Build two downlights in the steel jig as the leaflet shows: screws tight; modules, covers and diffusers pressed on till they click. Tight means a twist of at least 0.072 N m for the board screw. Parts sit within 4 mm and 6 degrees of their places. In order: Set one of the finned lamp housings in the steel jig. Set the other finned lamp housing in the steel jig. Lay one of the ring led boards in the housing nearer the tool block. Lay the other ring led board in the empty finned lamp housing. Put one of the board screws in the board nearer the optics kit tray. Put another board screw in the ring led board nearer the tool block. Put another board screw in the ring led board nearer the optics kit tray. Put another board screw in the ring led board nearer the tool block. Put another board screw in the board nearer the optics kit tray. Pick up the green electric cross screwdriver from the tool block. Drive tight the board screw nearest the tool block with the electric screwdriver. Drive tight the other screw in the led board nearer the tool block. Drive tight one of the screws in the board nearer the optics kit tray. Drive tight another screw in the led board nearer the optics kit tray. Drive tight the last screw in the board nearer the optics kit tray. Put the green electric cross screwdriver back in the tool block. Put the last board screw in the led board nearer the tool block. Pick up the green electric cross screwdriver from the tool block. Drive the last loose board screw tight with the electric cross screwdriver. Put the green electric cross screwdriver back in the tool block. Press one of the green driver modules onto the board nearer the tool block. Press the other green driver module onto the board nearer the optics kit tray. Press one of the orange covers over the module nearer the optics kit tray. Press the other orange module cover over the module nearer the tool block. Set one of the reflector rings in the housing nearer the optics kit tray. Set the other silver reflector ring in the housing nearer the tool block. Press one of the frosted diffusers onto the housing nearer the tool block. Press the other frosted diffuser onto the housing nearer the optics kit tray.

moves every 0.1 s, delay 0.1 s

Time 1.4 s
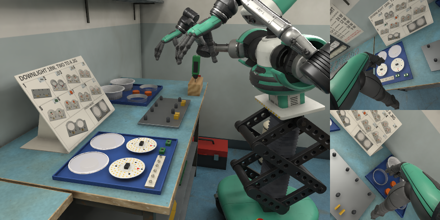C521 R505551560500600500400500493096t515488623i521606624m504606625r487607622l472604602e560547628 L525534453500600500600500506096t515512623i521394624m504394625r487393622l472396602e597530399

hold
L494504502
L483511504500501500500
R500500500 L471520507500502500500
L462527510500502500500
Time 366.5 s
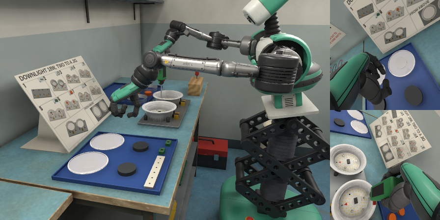C521 R496563554501600499418500443035t503520623i521567625m505573625r487566621l473568609e573537626 L466580439500600500600500493004t517467606i518439608m507457574r490460566l479461560e569535406

R499508500500486499500t525549477i498479493m498483495
R499508500500485499500
R499508500500484499500
R500507500500484499500t519548477i499475491m500484495
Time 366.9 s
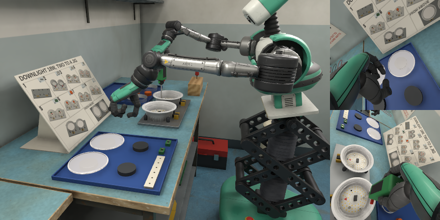C521 R496563555502600499432500427036t511521624i520570625m503573625r487564620l473568609e572539625 L465580440500600500600500493004t517467606i518439608m507457574r490460566l479461560e569535406

R500506499500485499500
R500505500500485500500t515546478
R500505500500484500500i501472491r501499500
R500504500500485500500
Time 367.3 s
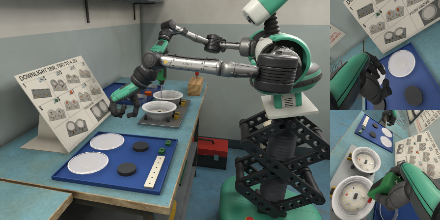C521 R496563555502600499455500411034t521524623i518574625m502572625r487560619l473568609e569541622 L465580439500600500600500493004t517467606i518439608m507457574r490460566l479461560e569535406

R501504500500491500500t507543480i502469490r501503501e497500496
Rt504542481r500506502e500499501
Rt502541481i501468489
Rt500541481r500505501
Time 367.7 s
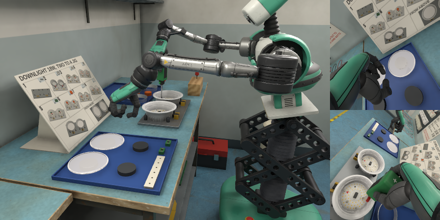C521 R496563554502600499466500406033t527525623i520575626m502572625r488560620l473568609e568541620 L465580439500600500600500493004t517467606i518439608m507457574r490460566l479461560e569535406

R500504501500500499500
R500502501500497499500t499541481r500503501
R500501501500494499500t498541481r500501501
R500501500500495500500
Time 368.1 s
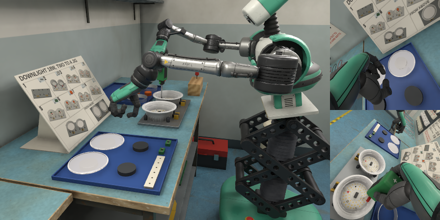C521 R496563555502600499468500405033t526525623i518575626m502572625r488560619l473568609e568541619 L465580439500600500600500493004t517467606i518439608m507457574r490460566l479461560e569535406

R500501500t496541481m502486495r500505501
hold
Rt495541481r501506501
Rt495541481m502485495r501503501
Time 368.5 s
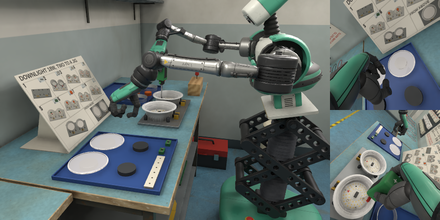C521 R496563555502600499473500404033t524525623i518575626m502572625r487561620l473568609e567541618 L465580439500600500600500493004t517467606i518439608m507457574r490460566l479461560e569535406

R499500501500503500500t495541481r501501500
R499499500500505500500
R500498500500504500500t495541481r501500500
R501498500500502500500
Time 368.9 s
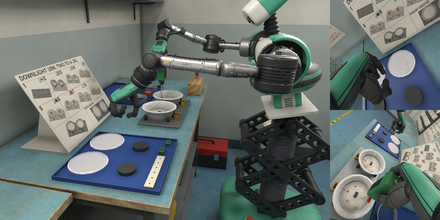C521 R496563555503600500468500405034t521525624i518575626m503573625r487562620l473568609e567541619 L465580439500600500600500493004t517467606i518439608m507457574r490460566l479461560e569535406

R500497500500501500500
R500496500t497542481m501483494r501497499
R501495499500501500500
R501495499
